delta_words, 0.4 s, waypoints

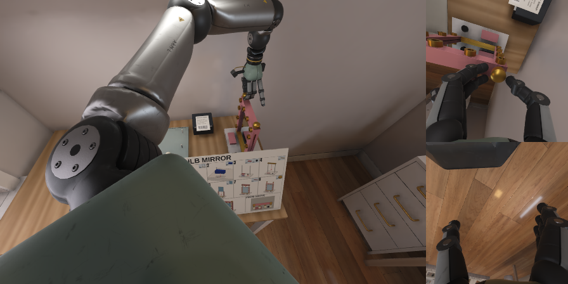R 261 1115 -313, 8 99 -9, 73 1 69, 126, tips 0 -79 143, 23 77 145, 0 78 144, -23 78 145. L 159 468 638, 0 100 0, -31 0 95, 31, tips 0 25 145, 23 -24 146, 0 -23 146, -23 -103 129. Base. Head 49 53. Camera 1526, 0 80 60, 100 0 0

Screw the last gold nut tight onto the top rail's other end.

R right 0t500499499i500500500m500500500r500500500 L left 4 away 5 ccw 55 open 1t500500500i500500500m500500500r500501501 B500500500 E500500
